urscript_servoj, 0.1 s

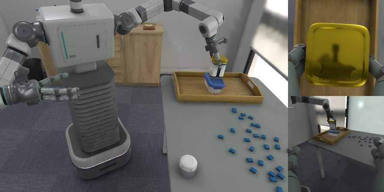R joints 46 38 -7 107 125 -80 41, 575 -147 1068, -7 99 -7, 100 8 2, 126, tips 0 -75 146, 12 74 147, -12 74 147. L joints 46 112 -43 97 -95 66 -31, 466 689 929, 21 38 -90, 87 -50 -1, 68, tips 0 44 145, 12 -40 147, -12 -40 147. Torso joints 167. Camera 1168 -178 1383, -73 39 -56, 47 89 1
servoj([0.8014, 0.6562, -0.1159, 1.8657, 2.1849, -1.4043, 0.7108]) # right
rq_move(0) # right
set_thumb([0.000, -0.075, 0.146]) # right
set_index([0.012, 0.074, 0.147]) # right
set_middle([-0.012, 0.074, 0.147]) # right
servoj([0.7981, 1.9547, -0.7445, 1.7010, -1.6558, 1.1434, -0.5366]) # left
rq_move(118) # left
set_thumb([0.000, 0.044, 0.145]) # left
set_index([0.012, -0.040, 0.147]) # left
set_middle([-0.012, -0.040, 0.147]) # left
set_torso([0.167])

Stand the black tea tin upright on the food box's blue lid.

servoj([0.7891, 1.9483, -0.7632, 1.7053, -1.6676, 1.1182, -0.5217]) # left
rq_move(148) # left
set_thumb([0.000, 0.017, 0.141]) # left
set_index([0.012, -0.018, 0.143]) # left
set_middle([-0.012, -0.018, 0.143]) # left
